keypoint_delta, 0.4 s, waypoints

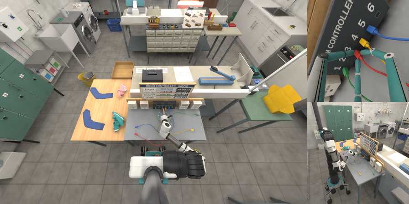R 106 1110 520, -3 51 86, 0 86 -51, 21, tips 0 -18 200, 14 7 199, -15 9 200. Base. Head 0 60. Camera 2019, 0 87 49, 100 0 0

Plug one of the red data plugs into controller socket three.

R495517479506471509506483513t500501500i501504500m500500500 B500500500
